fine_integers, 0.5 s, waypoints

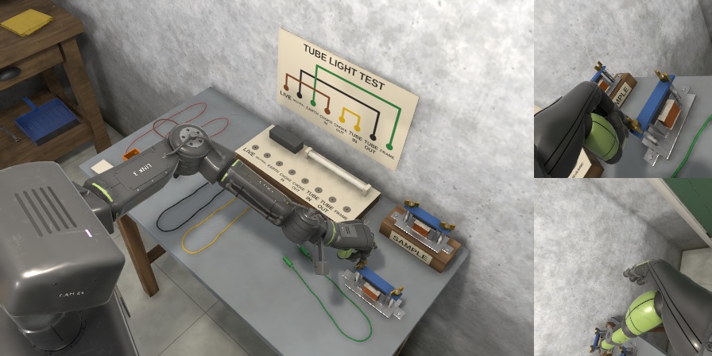R 431 -391 375, 75 66 -7, 60 -72 -35, 96, tips 15 -12 123, 21 106 124, 4 106 125, -13 107 122, -28 104 102. L 631 57 80, 30 -11 -95, -89 33 -31, 0, tips 21 -43 80, 18 -44 123, 6 -44 75, -10 -40 66, -22 -39 60. Base. Camera 136 -351 1048, 32 58 -75, 88 -48 1
43100,-39052,37529,-18667,-3386,-15156,9600,1496,-1205,12306,2110,10565,12424,396,10633,12532,-1254,10668,12163,-2815,10436,10223,63133,5681,8014,-16782,24038,-3859,0,2119,-4326,8049,1800,-4352,12294,645,-4379,7480,-1022,-4044,6628,-2196,-3872,5975,0,0,0

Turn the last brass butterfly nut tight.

43095,-39140,37487,-18661,-3393,-15163,9600,1492,-1201,12307,2112,10562,12425,393,10631,12533,-1256,10666,12164,-2816,10434,10224,60414,3913,7993,-16758,24063,-3894,0,2130,-4413,8001,1701,-4878,12487,646,-4378,7472,-1022,-4054,6627,-2186,-3873,5967,25,-20,-13
